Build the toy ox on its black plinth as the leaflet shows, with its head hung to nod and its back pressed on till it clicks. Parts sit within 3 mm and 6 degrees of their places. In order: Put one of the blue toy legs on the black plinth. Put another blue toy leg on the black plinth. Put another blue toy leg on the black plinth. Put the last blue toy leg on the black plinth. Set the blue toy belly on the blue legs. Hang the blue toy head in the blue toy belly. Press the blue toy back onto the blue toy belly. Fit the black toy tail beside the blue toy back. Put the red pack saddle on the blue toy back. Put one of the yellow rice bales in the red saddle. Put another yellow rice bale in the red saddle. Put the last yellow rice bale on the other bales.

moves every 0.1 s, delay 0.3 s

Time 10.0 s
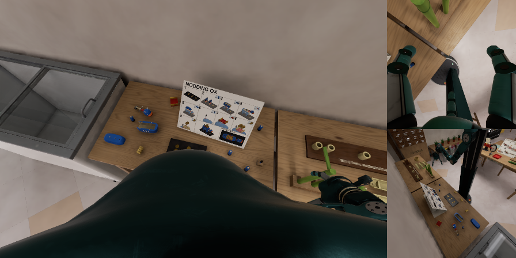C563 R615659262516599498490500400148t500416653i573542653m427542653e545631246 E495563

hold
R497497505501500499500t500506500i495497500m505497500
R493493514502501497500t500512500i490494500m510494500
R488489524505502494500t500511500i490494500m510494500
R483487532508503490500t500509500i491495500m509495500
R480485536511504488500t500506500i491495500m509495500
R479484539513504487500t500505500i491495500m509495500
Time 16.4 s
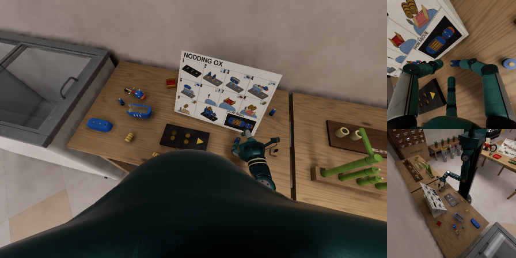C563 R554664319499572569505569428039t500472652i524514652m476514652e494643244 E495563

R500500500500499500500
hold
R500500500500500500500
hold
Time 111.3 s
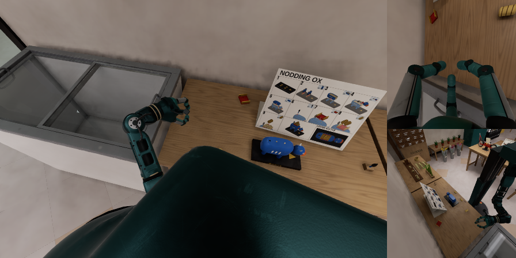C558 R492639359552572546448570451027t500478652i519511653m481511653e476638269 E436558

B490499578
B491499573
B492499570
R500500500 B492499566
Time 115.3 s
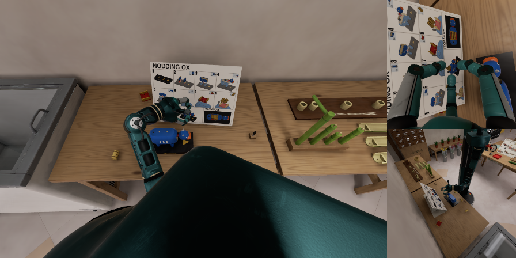C558 R493639359552572546447569451027t500478652i519511653m481511653e474638269 E436558

R498500500 B484502475
R498500500 B490501485
R497500500 B495501493
hold
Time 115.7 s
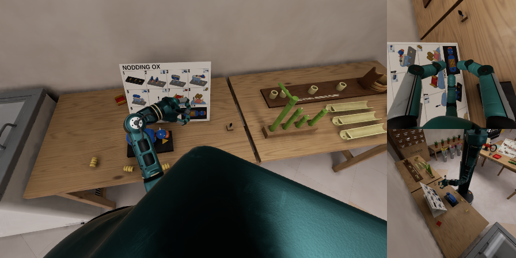C558 R493639359552572546447569451027t500478652i519511653m481511653e475638269 E436558

hold
hold
hold
hold
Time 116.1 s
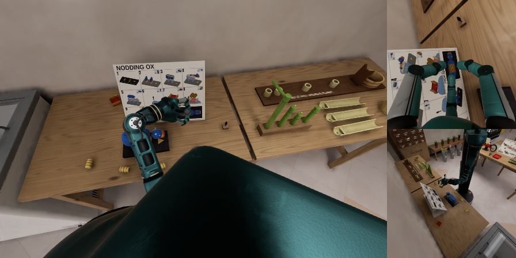C558 R492639359552572547447570451027t500478652i519511653m481511653e477638268 E436558

hold
hold
hold
R507496501499500503500 B500500500
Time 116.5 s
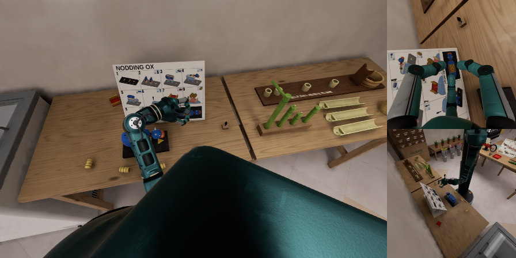C558 R492639359552572546447570451027t500478652i519511653m481511653e477638268 E436558

R517495502498499506500
R532502504496498511500
R544511506494498514500
R549517508492499515500
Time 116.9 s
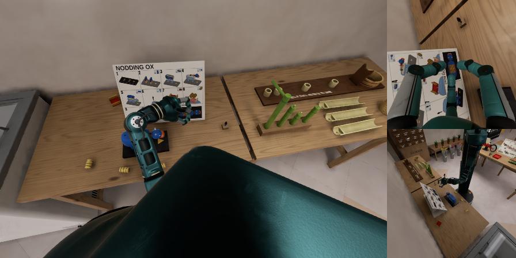C558 R494638359550574546446568450027t500478652i519511653m481511653e477638269 E436558

R549520510490499515500
R549523511488499514500
R548524512487499512500
R544523511486499512500
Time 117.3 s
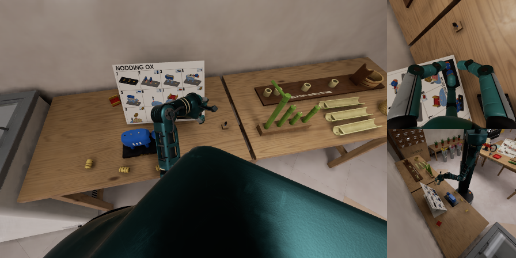C558 R512644362533586538435550443027t500478652i519511653m481511653e485637272 E436558

R540521510485499511500
R536520508485499511500
R531520506486499510500
R522519503490499508500
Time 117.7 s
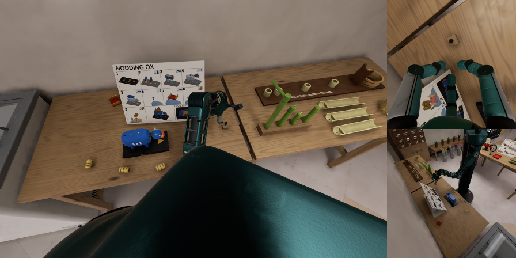C558 R531654366514597520429524434027t500478652i519511653m481511653e497632283 E436558

R513517501494500505500
R506510500497500502500
R502503500
hold
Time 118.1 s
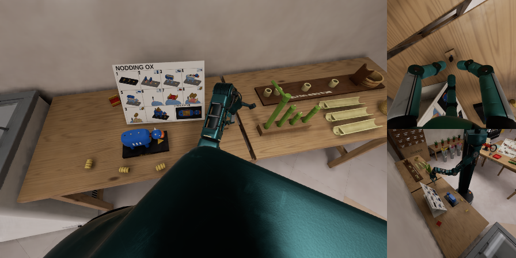C558 R542663368501600502428502431027t500478653i519511653m481511653e508622293 E436558

hold
R499504501
R499509502
R499514501
